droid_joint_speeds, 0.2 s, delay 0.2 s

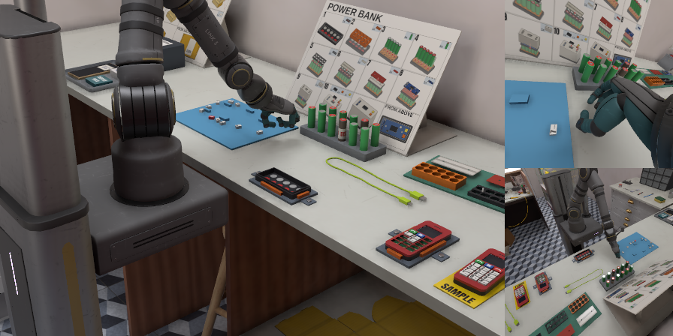R joints -62 23 -46 133 43 -8 25, 475 99 31, 23 32 -92, 80 -61 -1, 8, tips 15 25 90, 15 54 92, 5 37 62. Torso joints 506. Base. Camera -506 -1001 640, 57 70 -44, 77 -63 0

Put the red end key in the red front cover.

[1.74, 0.26, 1.94, -0.25, -2.27, 0.01, 1.00, 0.90, 0.000, 0.000, 0.000, 0.000, 0.000, 0.000, 0.000, 0.000, 0.000, 0.000, 0.000, 0.000, 0.00]
